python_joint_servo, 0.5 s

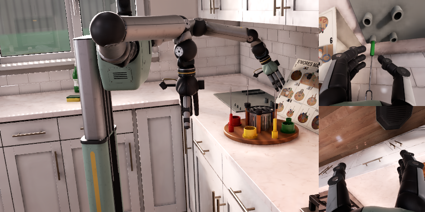R joints 157 74 -146 140 -85 17 59, 339 -358 192, 0 0 -100, 0 100 0, 126, tips 0 -75 145, 23 74 147, 0 74 147, -23 74 147. L joints 98 46 -117 58 -47 9 20, 760 461 114, 47 -2 -88, -1 100 -3, 29, tips 0 23 145, 23 -22 146, 0 -23 147, -23 -22 146. Torso joints 824. Base. Camera 455 -1612 573, -16 95 -26, 99 15 -7
right.servo_j([2.734, 1.292, -2.550, 2.447, -1.478, 0.291, 1.026])
right.gripper.move(0.126)
right.move_thumb(0.000, -0.075, 0.145)
right.move_index(0.023, 0.074, 0.147)
right.move_middle(0.000, 0.074, 0.147)
right.move_ring(-0.023, 0.074, 0.147)
left.servo_j([1.716, 0.804, -2.040, 1.013, -0.816, 0.160, 0.348])
left.gripper.move(0.029)
left.move_thumb(0.000, 0.023, 0.145)
left.move_index(0.023, -0.022, 0.146)
left.move_middle(0.000, -0.023, 0.147)
left.move_ring(-0.023, -0.022, 0.146)
torso.move(0.824)
base.move(0.000, 0.000, 0.000)

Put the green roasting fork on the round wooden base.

left.servo_j([1.662, 0.757, -2.038, 0.927, -0.781, 0.186, 0.336])
left.move_middle(0.000, -0.023, 0.146)
